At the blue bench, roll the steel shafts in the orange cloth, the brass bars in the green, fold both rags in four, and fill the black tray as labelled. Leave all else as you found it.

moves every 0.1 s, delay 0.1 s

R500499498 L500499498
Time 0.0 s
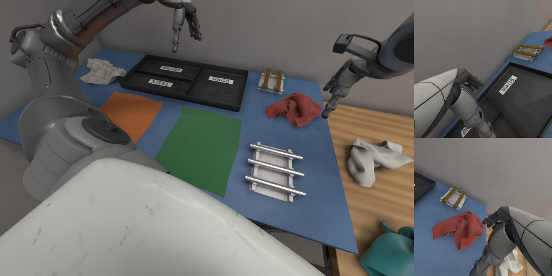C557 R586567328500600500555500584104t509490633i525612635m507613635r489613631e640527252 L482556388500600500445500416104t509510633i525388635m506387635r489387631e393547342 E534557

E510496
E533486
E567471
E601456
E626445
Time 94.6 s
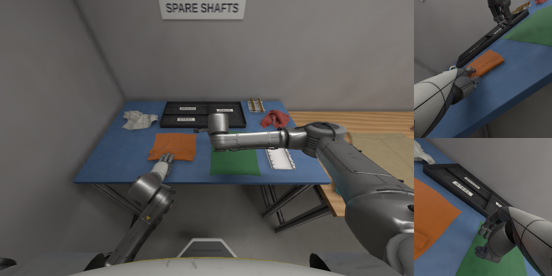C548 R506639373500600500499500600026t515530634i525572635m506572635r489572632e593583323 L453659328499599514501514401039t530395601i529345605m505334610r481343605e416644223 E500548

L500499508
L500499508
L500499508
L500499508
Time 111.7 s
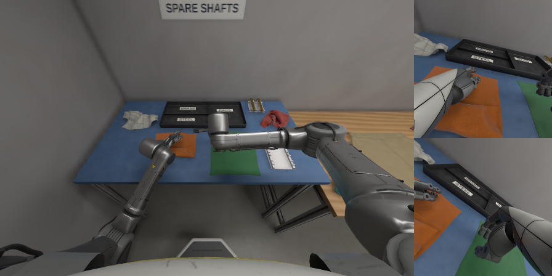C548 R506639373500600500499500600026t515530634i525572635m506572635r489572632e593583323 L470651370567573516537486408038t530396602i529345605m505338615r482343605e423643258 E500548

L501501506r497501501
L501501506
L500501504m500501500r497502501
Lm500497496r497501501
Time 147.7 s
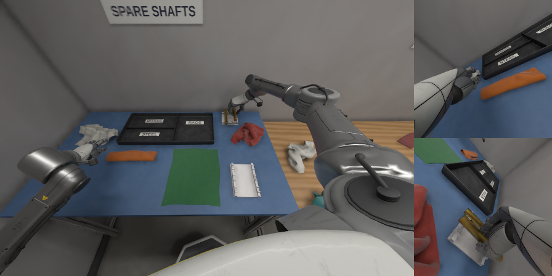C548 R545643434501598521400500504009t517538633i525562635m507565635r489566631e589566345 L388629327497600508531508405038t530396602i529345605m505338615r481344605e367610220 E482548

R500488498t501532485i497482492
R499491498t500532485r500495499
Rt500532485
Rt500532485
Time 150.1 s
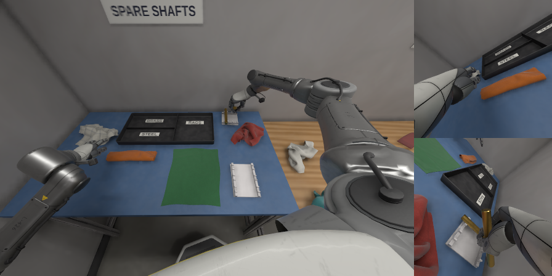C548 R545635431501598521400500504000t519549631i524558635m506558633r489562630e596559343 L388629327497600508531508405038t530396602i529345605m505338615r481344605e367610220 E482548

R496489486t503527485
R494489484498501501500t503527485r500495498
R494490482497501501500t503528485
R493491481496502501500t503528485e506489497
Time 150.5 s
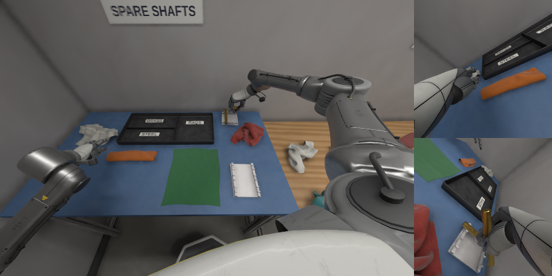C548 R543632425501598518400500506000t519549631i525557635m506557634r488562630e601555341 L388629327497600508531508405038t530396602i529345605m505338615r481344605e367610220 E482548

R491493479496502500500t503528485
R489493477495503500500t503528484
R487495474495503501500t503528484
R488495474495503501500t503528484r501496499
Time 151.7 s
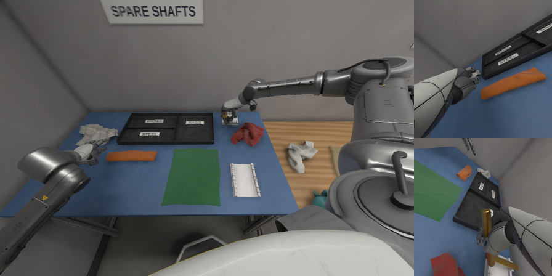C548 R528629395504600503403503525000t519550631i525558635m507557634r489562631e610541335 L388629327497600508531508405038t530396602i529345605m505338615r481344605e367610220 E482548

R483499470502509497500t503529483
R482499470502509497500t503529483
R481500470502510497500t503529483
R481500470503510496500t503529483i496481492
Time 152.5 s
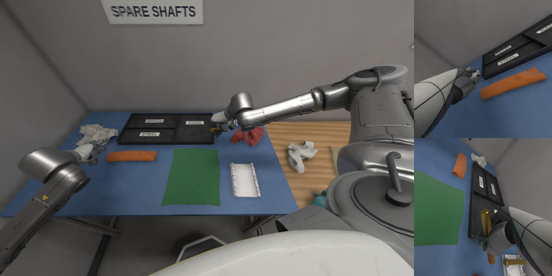C548 R514630372516598506415511551000t519550631i525557635m507557634r489563631e609549336 L388629327497600508531508405038t530396602i529345605m505338615r481344605e367610220 E482548

R482500471502509496500t503529483i496481491
R482500471502509496500t503529484i493484493
R482501472502509496500t503529483
R482502472502509496500t503528484i496480491e471514515
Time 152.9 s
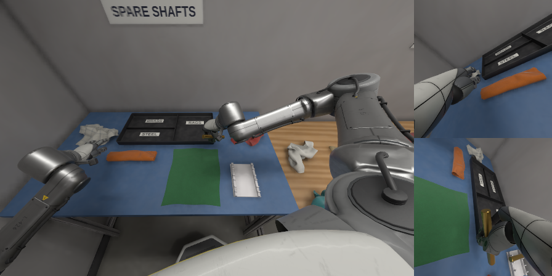C548 R508631362521597507422513561000t519551631i526557636m507557634r489564631e604554339 L388629327497600508531508405038t530396602i529345605m505338615r481344605e367610220 E482548

R483502472502509495500t503528484r500493497e467512516
R484503473502509495500t503528484e465513515
R484503473503509496500t503528484i495480490
R485503474503509496500t503528484m499492495r500494498
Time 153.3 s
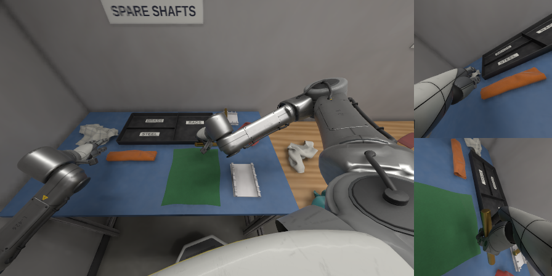C548 R501633350529596507433515573000t519551631i526557636m507557634r489564631e589561346 L389629327497600508531508405038t530396602i529345605m505338615r481344605e368610221 E482548

R486505474502508496500t503528484
R486505475502508496500t503528484i494482492m499492496
R486506475502508496500t503528484
R486506475502508496500t503528483i494482491r501494498
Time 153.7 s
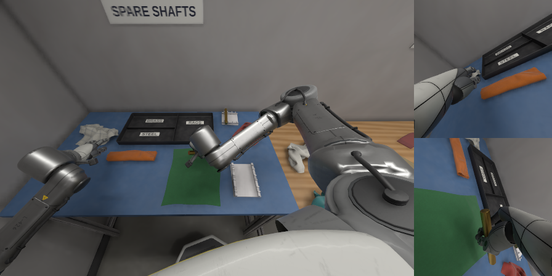C548 R495635339534594506443515581000t519551631i526557636m506556634r488563631e574569349 L389629327497600508531508405038t530396602i529345605m505338615r481344605e368610221 E482548

R486506475502508496500t503528484i495479490m500493496
R486505476502508496500t503528484e459510503
R487505477502507497500t503528484e458500503
R488504478502507497500t503528484e459494503
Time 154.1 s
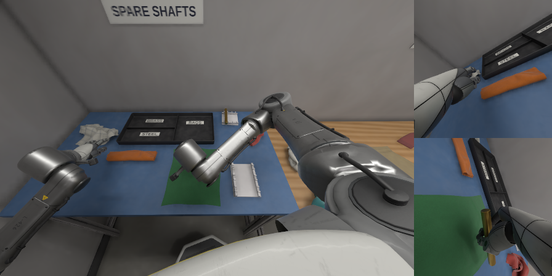C548 R490638330539592505453516587000t519551631i524558636m506556634r489563630e558574350 L389629327497600508531508405038t530396602i529345605m505338615r481344605e368610221 E482548

R489504480501506497500t503528484m500494497e460492501
R491503483501505497500t502528484e465489501
R493502486501504498500t502528484e471490500
R495501488501504499500t502528484e477490500
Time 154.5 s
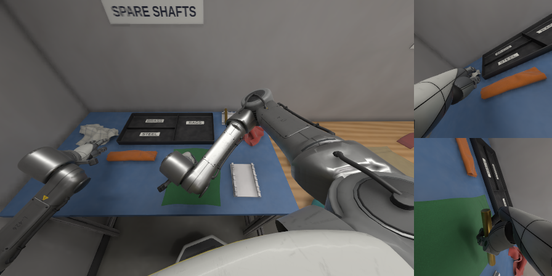C548 R486641323543590503461515591000t519551631i524558636m506556634r489563631e544571350 L389629327497600508531508405038t530396602i529345605m505338615r481344605e368610221 E482548

R496501491500503499500t502528484e483492500
R498500494500502499500t502528484e487491500
R499499496t502528484e492493500
Rt502528484e496495500
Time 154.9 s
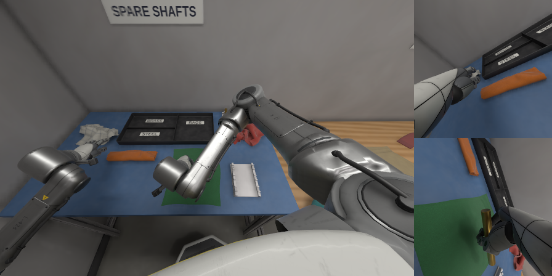C548 R485641320544590502464516592000t519551631i524558636m506556634r489563631e538568350 L389629327497600508531508405038t530396602i529345605m505338615r481344605e368610221 E482548

Rt502528484
Rt502528484
Rt502528484
Rt502528484
Rt502528484r500495499
R502499500t502528484
R503499501t502528484
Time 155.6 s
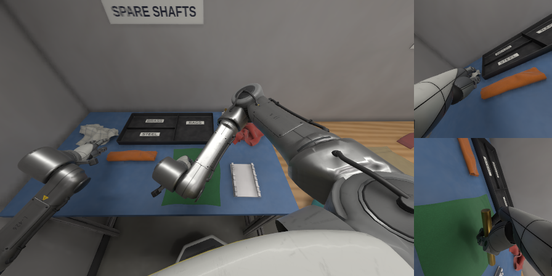C548 R484641320544590502464516592000t519551631i524558636m506556634r489563631e538568350 L389629327497600508531508405038t530396602i529345605m505338615r481344605e368610221 E482548

Rt501528484r500494498
Rt501528484
Rt501528484
Rt501528484
R501499499t501528484e497496500
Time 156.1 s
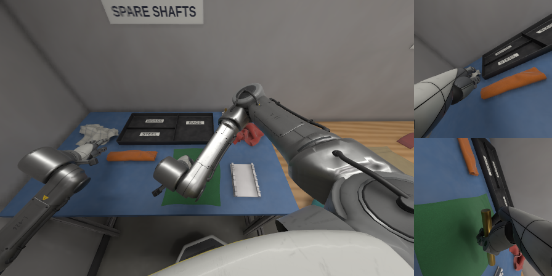C548 R485641321544590502464516592000t519551631i524558636m506556634r489563631e539568350 L389629327497600508531508405038t530396602i529345605m505338615r481344605e368610221 E482548

R501501499t501528484e496492501
R501503499t501528484e494490501
R501504499t501528484e493491500
R501506499t501528484e494493500
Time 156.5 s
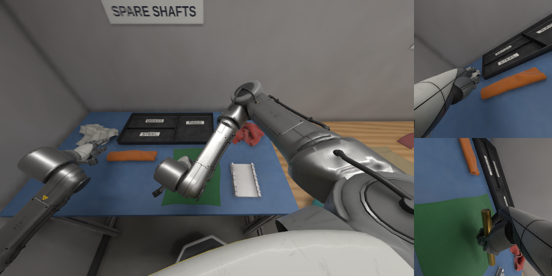C548 R485643320544590502464516592000t519551631i524558636m506556634r489563631e536564350 L389629327497600508531508405038t530396602i529345605m505338615r481344605e368610221 E482548

R501508499t501528484e494493500
R501509499t501528484e493495499
R501508499t501528484e494497499
R501508499t501528484e496500499
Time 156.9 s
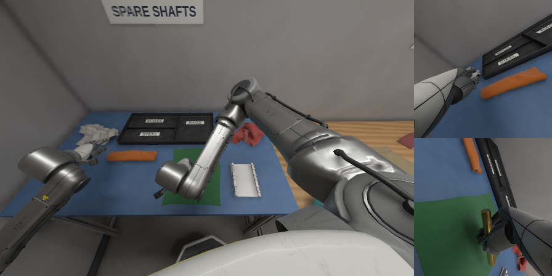C548 R485647320544590502464516592000t519551631i524558636m506556634r489563631e534563350 L389629327497600508531508405038t530396602i529345605m505338615r481344605e368610221 E482548

R501509500t500528484e498503499
R501508500t500528483e499504499
R501506499t500528483
R501503499t500528483
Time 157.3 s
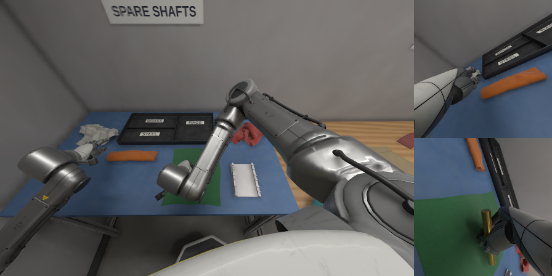C548 R485651321544590502464516592000t519551631i524558636m506556634r489563631e533564349 L389629327497600508531508405038t530396602i529345605m505338615r481344605e368610221 E482548

R501502499t500528484
Rt500528484m500495497
Rt500528484
Rt503526486i497477489m500493496r500495498
Rt503526486
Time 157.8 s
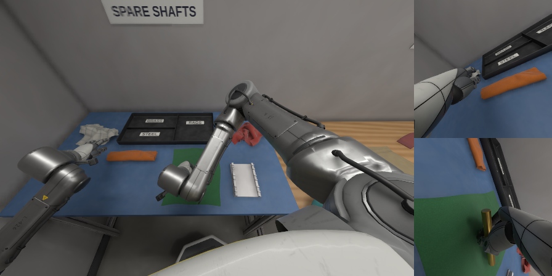C548 R485652321544590502464516592000t519551631i524558636m507555634r489563631e533565349 L389629327497600508531508405038t530396602i529345605m505338615r481344605e368610221 E482548

R501500499t503526486i497478489
Rt501518491i498483492m499497498r500497499
Rt499501499i500496497m500504500r500500499
Rt497488503i500506500m500509501r500502500
Rt497485504i498509501m500509502r500502500
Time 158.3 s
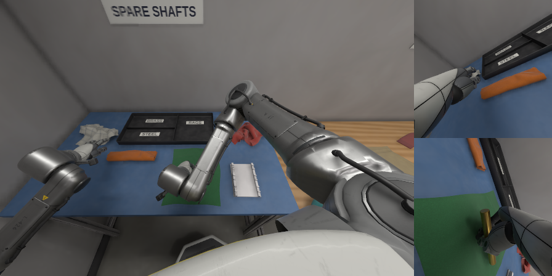C548 R485652320544590502464516592000t518548631i525558634m507559634r489565631e533565349 L389629327497600508531508405038t530396602i529345605m505338615r481344605e368610221 E482548

Rt497486503i499509501m500508501
Rt499492501i500509501m500504500
Ri500508501
Ri501507502m500499500
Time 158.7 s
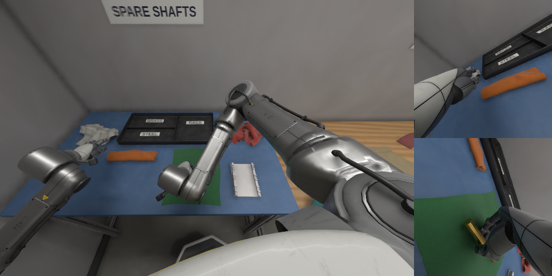C548 R485652321544590502464516592018t515532635i524564634m507568635r489566631e533565349 L389629328497600508531509405038t530396602i529345605m505338615r481344605e368610221 E482548

Rt501507499i500502501m500499500r500498500
Rt502514497i500497499m500497499r500496500
Rt502522494i499492498m500495498
Rt502522493i499491497
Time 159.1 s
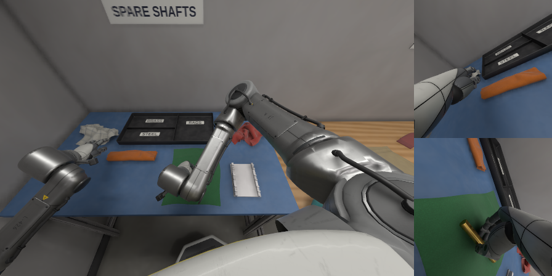C548 R485652321544590502464516592014t516535634i524566635m507566635r489563631e533565349 L389629328497600508531508405038t530396602i529345605m505338615r481344605e368610221 E482548

Rt502519494
Rt502517494i499491497
Rt501513496i500493498m500498499r500501500
Rt500504498i500498499m500501500r500504500
Rt499497500i500502501m500503501r500507500
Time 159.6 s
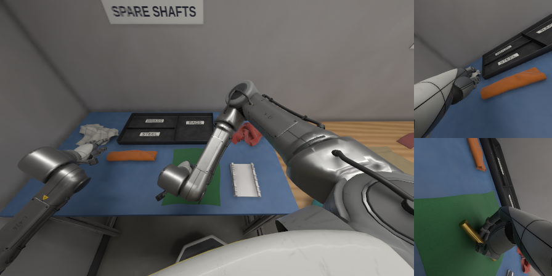C548 R485652321544590502464515592013t516536634i525566635m507565634r489563631e533565349 L389629328497600508531508405038t530396602i529345605m505338615r481344605e368610221 E482548

Rt499496500i500503501m500504501
hold
Ri501504501
Ri501505501
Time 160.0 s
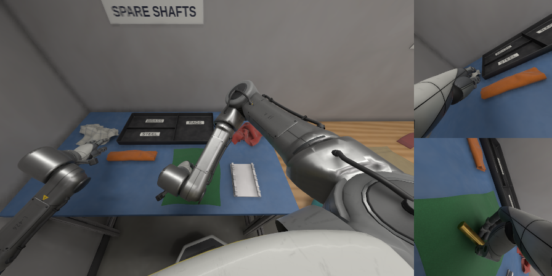C548 R485652321544590502464515592019t515532634i524566635m507569635r489569631e533565349 L389629328497600508531508405038t530396602i529345605m505338615r481344605e368610221 E482548

hold
Ri501506501
Rt500501500
Ri501506501
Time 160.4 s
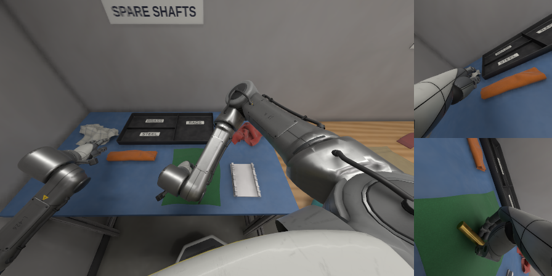C548 R485652321544590502464515592019t515532634i524566635m507569635r489569631e533565349 L389629328497600508531508405038t530396602i529345605m505338615r481344605e368610221 E482548

Ri501507501
hold
Ri501507502
Rt500497500i501510502m500503500r500503500
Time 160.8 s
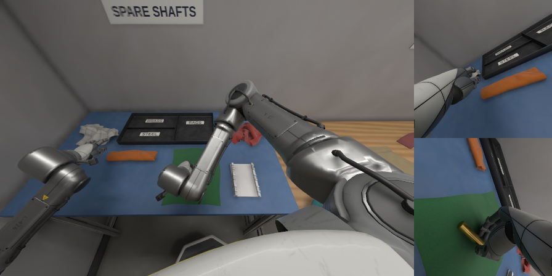C548 R485652321544590502464516592019t516533634i525568634m507569635r489569631e533565349 L389629328497600508531508405038t530396602i529345605m505338615r481344605e368610221 E482548

R501500500t499493500i501514502m500506500r500507500
Rt499494500i502516501
R502500500i502515501
Ri502513501
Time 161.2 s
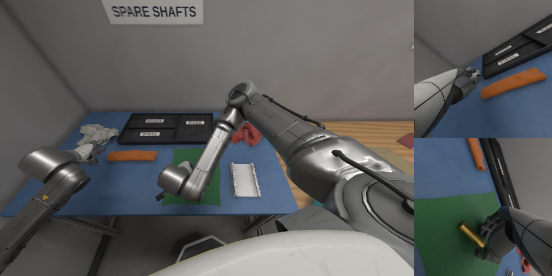C548 R485652321544590502464515592032t515527634i525575635m507575635r489576631e533565350 L389629328497600508531509405038t530396602i529345605m505338615r481344605e368610221 E482548

hold
R501501500
R501500500i501509502
R501498500
R501495500
R501492500i500505501
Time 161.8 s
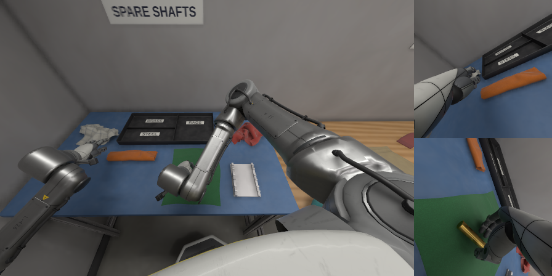C548 R485651321544590502464515592035t515526634i525580636m507575635r489576631e533565350 L389629328497600508531508405038t530396602i529345605m505338615r481344605e368610221 E482548

R501488500i499497500e499487502
R503485500500500501500i499492499e496477502
R505482503500499502500i499492499e501469504
R508481508500498504500i500495499e513473505
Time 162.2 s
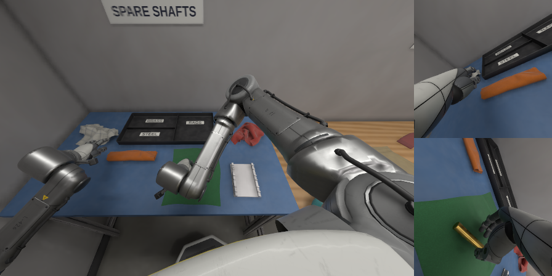C548 R485646321543590502463515592035t515526634i525579636m507575635r489576631e533556350 L389629327497600508531508405038t530396602i529345605m505338615r481344605e368610221 E482548

R513482513499497507500
R517483518499496509500
R520485521499494511500e558492505
R520486522500494512500e563495502
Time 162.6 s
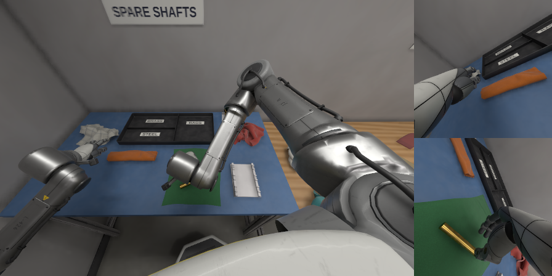C548 R489639327533594503457512590033t515526634i525576636m507575635r489576631e549550353 L389630328498600508531508405038t530396602i529345605m505338615r481344605e368610221 E482548

R519488520500495511500e559494499
R516491515500496508500e546493497
R510493510500497506500e532493497
R506496506500498504500e521496498
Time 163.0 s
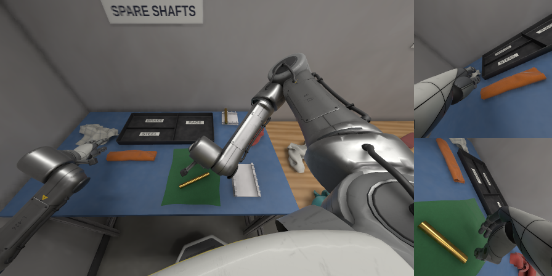C548 R494635334521598505450507587033t515526634i525576636m507575635r489576631e565547353 L388629327497600508531508405038t530396602i529345605m505338615r481344605e367610221 E482548

hold
hold
hold
hold
hold
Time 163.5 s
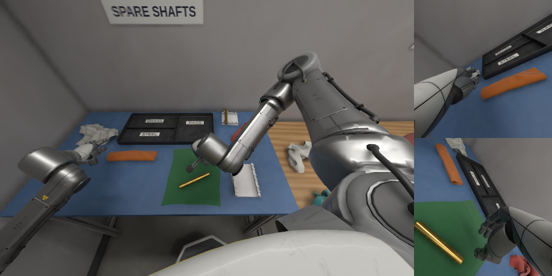C548 R496634336518598505449505586033t515526634i525576636m507575635r489576631e571546352 L389629327497600508531508405038t530396602i529345605m505338615r481344605e368610221 E482548

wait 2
R499501496499500501500t500499500m500501500r500501500
R497504493499501502500
R494507487499502504500
R492510482499502505500
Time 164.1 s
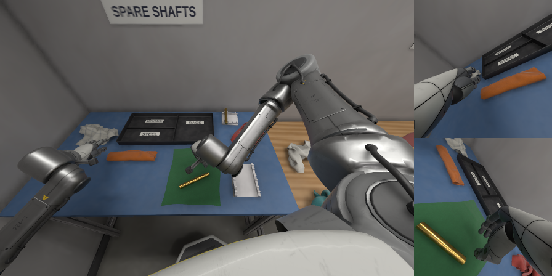C548 R494636334515599503450505586034t514525634i525576636m507576635r488577631e570550352 L389629327497600508531508405038t530396602i529345605m505338615r481344605e368610221 E482548

R490513478499502507500
R488515475499503508500
R489515476498503508500e490530498
R490515479498502507500e490526497
